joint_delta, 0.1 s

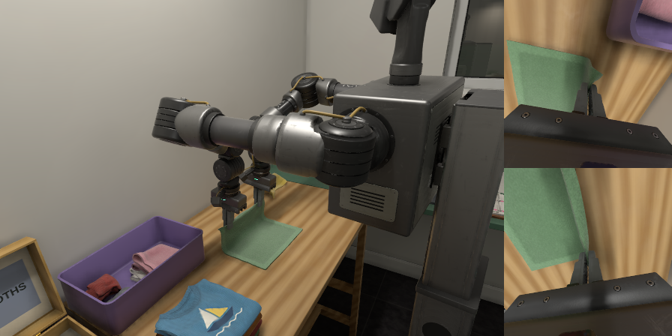R joints 93 6 -116 93 -63 -4 -99, 522 -62 89, 10 2 -99, 99 9 10, 5. L joints 95 13 -119 101 -62 -6 91, 509 116 89, 10 1 -99, 99 8 10, 5. Torso joints 759. Base. Camera -161 784 662, 59 -71 -37, -78 -63 -4

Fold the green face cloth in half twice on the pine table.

R516511509605481432584501 L516498507599474429592501
